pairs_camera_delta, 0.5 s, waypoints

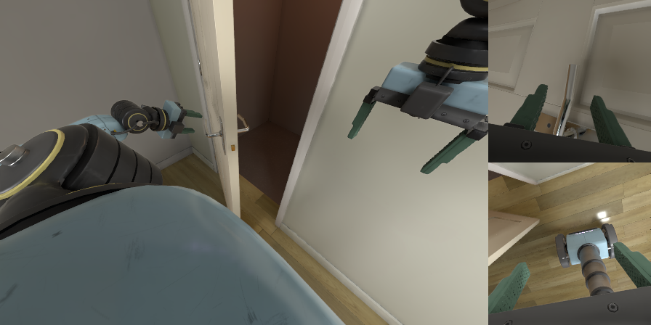R 259 -28 292, 0 70 71, 64 55 -54, 110. L -182 -145 597, 53 -13 84, 54 -72 -45, 57. Camera 1367, 0 -70 -71

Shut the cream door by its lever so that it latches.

R: position x=+0 y=+0 z=+0 | L: position x=+27 y=-7 z=+42 rotation rx=+0.6 ry=+0.0 rz=+0.7
